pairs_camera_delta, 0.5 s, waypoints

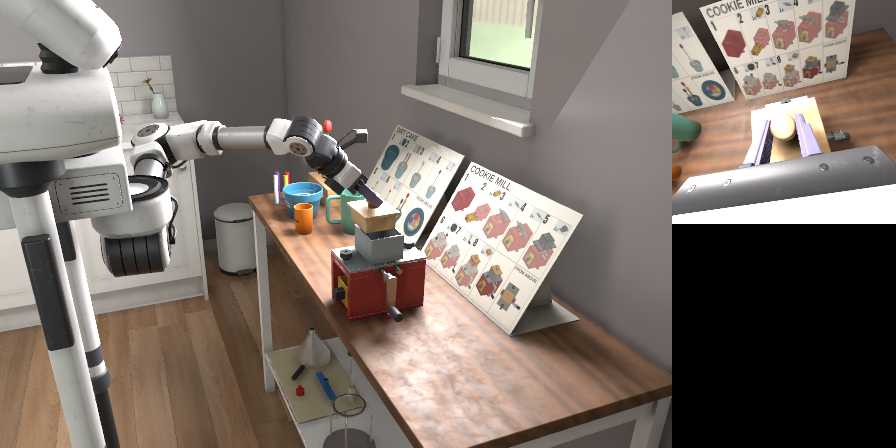R 83 -57 1292, 67 55 50, 35 36 -86, 31. Base. Camera 716, -1 -92 -39

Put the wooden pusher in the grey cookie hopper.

position x=+16 y=+14 z=+12 rotation rx=+0.1 ry=+0.3 rz=-0.6 grip=-31 | base forward=+0 left=+0 turn_left=+0.0
